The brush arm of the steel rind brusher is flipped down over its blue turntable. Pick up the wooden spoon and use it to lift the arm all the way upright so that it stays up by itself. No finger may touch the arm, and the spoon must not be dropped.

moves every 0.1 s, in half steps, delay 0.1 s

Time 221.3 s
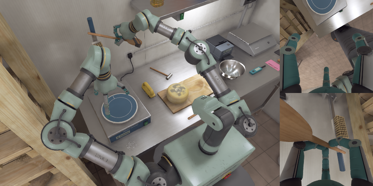C550 R458648476432562539428453450006t500491629i516506633m494501629e556635419 L457661379500600500588500548142t500582647i571459647m429459647e428630321

R471518542531514509500i477490482
R473516540531514507500
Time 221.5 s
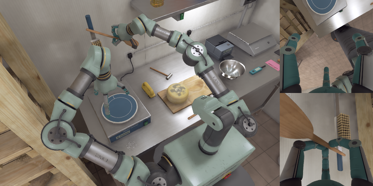C550 R454650482432554550427456449006t500491629i515506632m493500629e553638419 L457661379500600500588500548142t500582647i571459647m429459647e428630321

R477514539531514507500
R480510537532514505500i480488484
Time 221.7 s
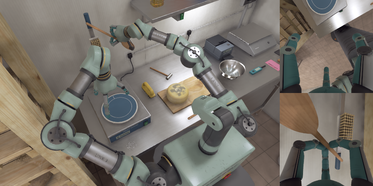C550 R451651486433547558425459447006t500491629i514508632m493500629e551640419 L457661378500600500588500548142t500582647i571459647m429459647e428630321

R482508535532512503500
R484504534530512503500
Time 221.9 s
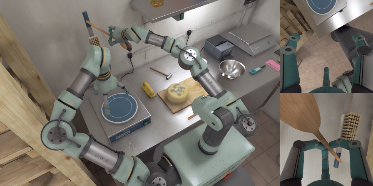C550 R448652490435540565424463447006t500491629i513508632m493500629e548642418 L457661379500600500588500548142t500582647i571459647m429459647e428630321

R489504531530512501500
R493500527528512501500
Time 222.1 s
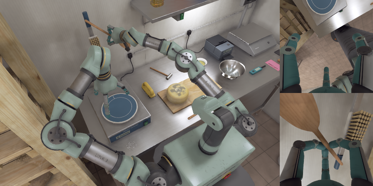C550 R446653494437533570422468446006t500490629i513508632m493500629e544645417 L457661378500600500588500548142t500582647i571459647m429459647e428630321

R498498522522510500500
R504496515516508501500
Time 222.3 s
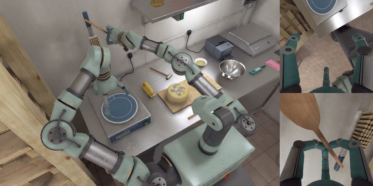C550 R445653497440527575420473446005t500490629i513508632m493500629e540648415 L457661378500600500588500548142t500582647i571459647m429459647e428630321

R507496505510506500500
hold
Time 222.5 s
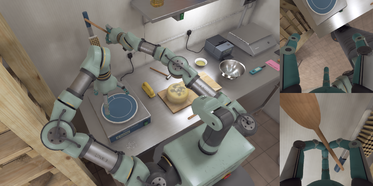C550 R444653500442522578419476447005t500490629i513508632m493500629e536652413 L457661379500600500588500548142t500582647i571459647m429459647e428630321

hold
Ri482486484
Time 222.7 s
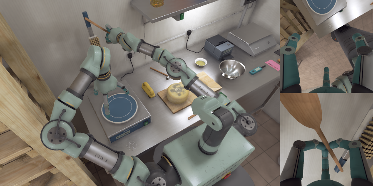C550 R444652500443521579418477447005t500490629i513509632m493500629e535653412 L457661379500600500588500548142t500582647i571459647m429459647e428630321

hold
hold
hold
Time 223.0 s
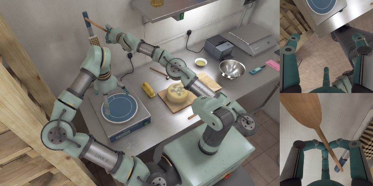C550 R444652500443520580418478447005t500490629i513508632m493500628e535653412 L457661378500600500588500548142t500582647i571459647m429459647e428630321

R512502490
R517502485
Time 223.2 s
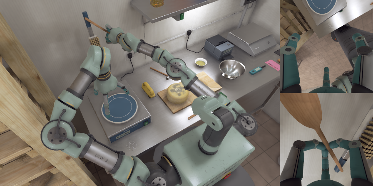C550 R444652500443521580418477447005t500490629i513508632m493500628e535653412 L457661379500600500588500548142t500582647i571459647m429459647e428630321

R522502479
R525504474498500500500
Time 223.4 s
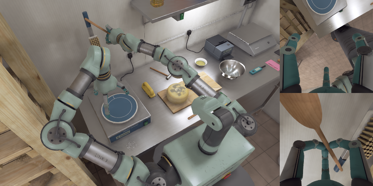C550 R444653499443521580418478447005t500490629i513508632m493500628e537651414 L457661379500600500588500548142t500582647i571459647m429459647e428630321

R528506468493498491500
R530508467487496482500
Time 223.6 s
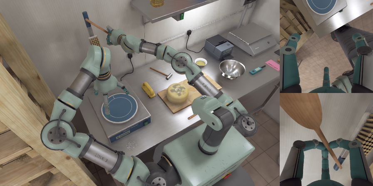C550 R446653497443521579418477447005t500490629i513508632m493500628e541647416 L457661379500600500588500548142t500582647i571459647m429459647e428630321

R533510463480494472500
R533514459477492466500
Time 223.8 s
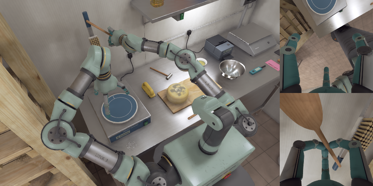C550 R448655494444528578417481447005t500490629i513508632m493500628e545643416 L457661379500600500588500548142t500582647i571459647m429459647e428630321

R536518455475490465500
R538522454475488465500i483485484
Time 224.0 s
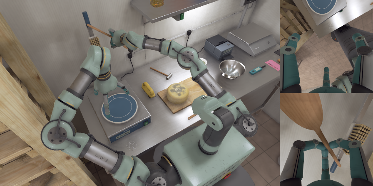C550 R451656491446540574417486446005t500490629i513508632m493500628e547640416 L457661378500600500588500548142t500582647i571459647m429459647e428630321

R542524452473488465500
R544528453473490465500
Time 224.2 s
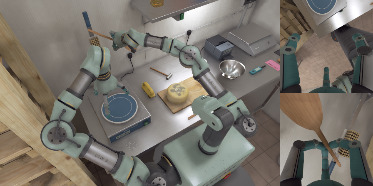C550 R454659487448551568418490444006t500490629i513508632m493500628e548638416 L457661378500600500588500548142t500582647i571459647m429459647e428630321

R545532449473490465500
R549538447475490465500
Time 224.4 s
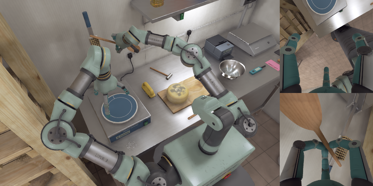C550 R458662482452562562418494442006t500490629i513508632m493500628e550636416 L457661379500600500588500548142t500582647i571459647m429459647e428630321

R552542446475490467500
R556544446475490467500
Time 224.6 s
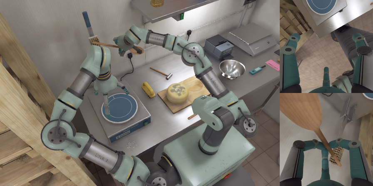C550 R460665479456569557420497441006t500490629i513508632m493500628e551635416 L457661379500600500588500548142t500582647i571459647m429459647e428630321

R560550445473490469500
R562554444473490469500
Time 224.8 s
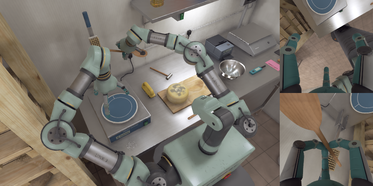C550 R466671472463580548422501437006t500490629i513508632m493500628e553633416 L457661378500600500588500548142t500582647i571459647m429459647e428630321

R565560442474490471500
R565564440476490474500
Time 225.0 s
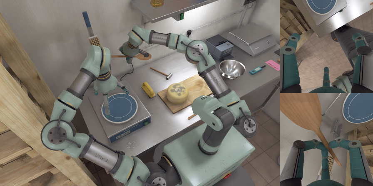C550 R472676467469587540424503435006t500490629i513508632m493500628e555632417 L457661378500600500588500548142t500582647i571459647m429459647e428630321

R567568440476490476500
R569570439476490476500
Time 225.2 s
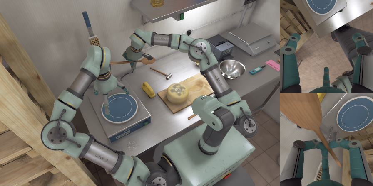C550 R477683462475591532427504432006t500490629i513508632m493500628e558632419 L457661379500600500588500548142t500582647i571459647m429459647e428630321

R569576439476490476500
R569580439477490478500
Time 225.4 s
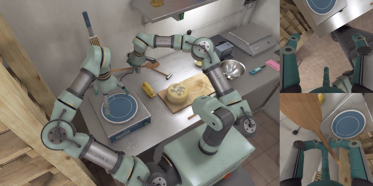C550 R483689456481595524429504429006t500490629i513508632m493500628e562632421 L457661379500600500588500548142t500582647i571459647m429459647e428630321

R571582439479490480500
R571584441480490485500
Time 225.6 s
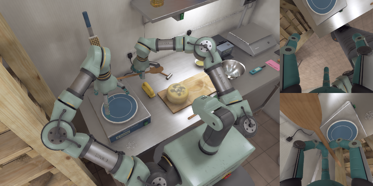C550 R489697450487598517432504427006t500490629i513508632m493500628e565633423 L457661379500600500588500548142t500582647i571459647m429459647e428630321

R571588441482490487500
R571590441482488487500
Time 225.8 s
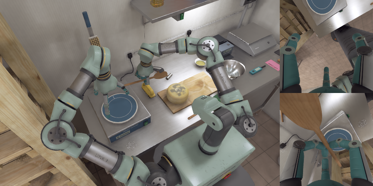C550 R496705445491599511434503425006t500490629i513508632m493500628e569635425 L457661379500600500588500548142t500582647i571459647m429459647e428630321

R571592441484488489500i483484484m514497488
R570594443485488491500
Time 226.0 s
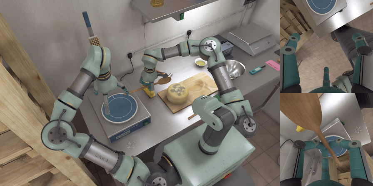C550 R502714439495600505437501422006t500490629i513508632m493500628e573638428 L457661379500600500588500548142t500582647i571459647m429459647e428630321

R568598445487488494500
R566600446489488494500
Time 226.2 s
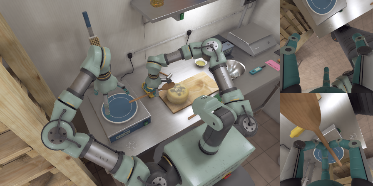C550 R508722434497600501440499420006t500490629i514507632m493499628e576641431 L457661379500600500588500548142t500582647i571459647m429459647e428630321

R564602448490488496500
R564602448490488500500
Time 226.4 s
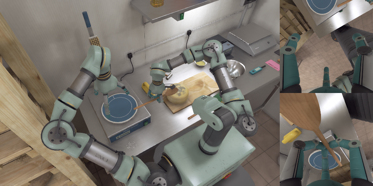C550 R514732429499600497443497418006t500490629i514507632m493499628e580646434 L457661379500600500588500548142t500582647i571459647m429459647e428630321

R561606451493486503500
R559608453495486505500
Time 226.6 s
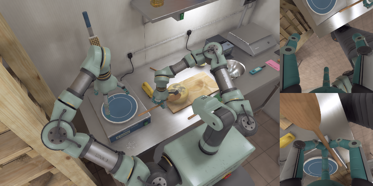C550 R519742424499600494446495416006t500490629i514507632m493499628e582651436 L457661379500600500588500548142t500582647i571459647m429459647e428630321

R554610456499484508500e519570519
R549610460500486510500e519574517
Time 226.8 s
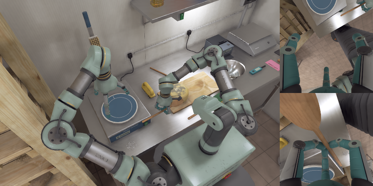C550 R524752420497600493451493413006t500490629i514507632m493499628e585658439 L457661379500600500588500548142t500582647i571459647m429459647e428630321

R540608466502486511500e514572514
R535602471503490509500e516588513
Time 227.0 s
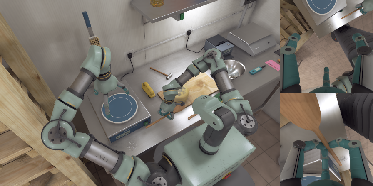C550 R528762417494600494455492411006t500490629i514507632m493499628e587664440 L457661379500600500588500548142t500582647i571459647m429459647e428630321

R524588480e515588509
R517576485502498502500
